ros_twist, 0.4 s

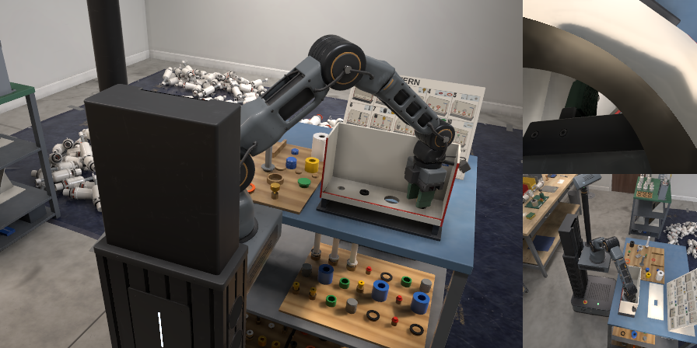R 375 -416 81, 0 0 -100, -81 -59 0, 34. Base. Camera -730 -365 701, 83 29 -48, 35 -94 3

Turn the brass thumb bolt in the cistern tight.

twist: {linear: {x: -0.009, y: -0.017, z: 0.000}, angular: {x: 0.01, y: 0.01, z: 1.81}}
gripper: {position: 0.023}
cmd_vel: {linear: {x: 0.000, y: 0.000}, angular: {z: 0.000}}
